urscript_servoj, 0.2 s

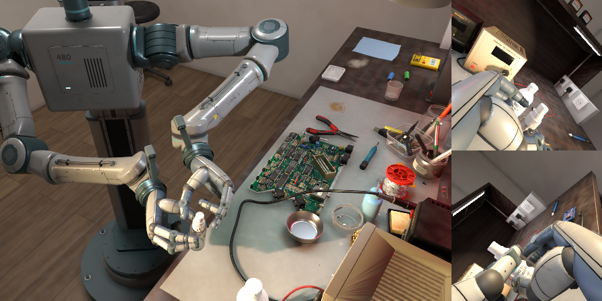R joints 48 -7 113 77 -47 53 -34, 603 285 110, 45 89 -3, 89 -45 -2, 24, tips 16 28 122, 24 67 123, 6 66 122, -8 29 65, -17 31 56. L joints 140 79 26 130 -18 69 -14, 595 295 145, 89 -40 -22, -40 -91 2, 24, tips 15 -18 122, 15 -77 123, 6 -36 83, -8 -30 75, -18 -32 67. Torso joints 733. Camera 1054 306 694, -76 6 -65, 7 100 0
servoj([0.8365, -0.1246, 1.9779, 1.3442, -0.8133, 0.9217, -0.5898]) # right
rq_move(190) # right
set_thumb([0.016, 0.028, 0.122]) # right
set_index([0.024, 0.067, 0.123]) # right
set_middle([0.006, 0.066, 0.122]) # right
set_ring([-0.008, 0.029, 0.065]) # right
set_little([-0.017, 0.031, 0.056]) # right
servoj([2.4502, 1.3808, 0.4549, 2.2665, -0.3201, 1.1956, -0.2361]) # left
rq_move(189) # left
set_thumb([0.015, -0.018, 0.122]) # left
set_index([0.015, -0.077, 0.123]) # left
set_middle([0.006, -0.036, 0.083]) # left
set_ring([-0.008, -0.030, 0.075]) # left
set_little([-0.018, -0.032, 0.067]) # left
set_torso([0.733])

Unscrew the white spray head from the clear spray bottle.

servoj([0.8564, -0.0814, 1.9772, 1.3533, -0.7119, 0.7964, -0.5676]) # right
rq_move(231) # right
set_thumb([0.019, 0.058, 0.110]) # right
set_index([0.022, 0.052, 0.119]) # right
set_middle([0.005, 0.051, 0.116]) # right
set_ring([-0.008, 0.029, 0.063]) # right
set_little([-0.017, 0.031, 0.058]) # right
servoj([2.5305, 1.5083, 0.4297, 2.2691, -0.2206, 1.0630, -0.4148]) # left
rq_move(190) # left
set_thumb([0.015, -0.017, 0.121]) # left
set_middle([0.006, -0.036, 0.085]) # left
set_ring([-0.008, -0.031, 0.078]) # left
set_little([-0.018, -0.033, 0.069]) # left
